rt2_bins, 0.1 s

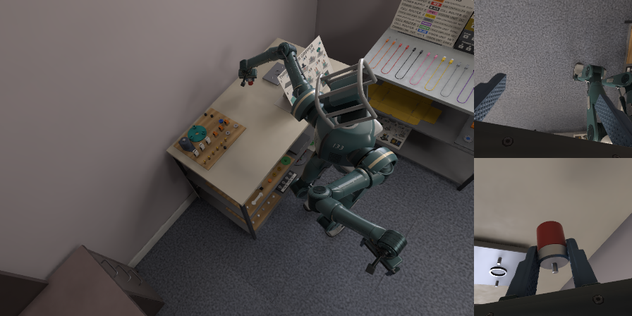R 49 -788 107, -25 -29 -92, 77 -64 0, 33. L 314 475 379, 0 0 -100, 0 -100 0, 110. Base. Camera 710 499 1548, -16 -50 -85, -83 53 -15

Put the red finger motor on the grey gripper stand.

0 106 128 127 126 131 112 201 128 128 128 128 128 128 0 128 128 128
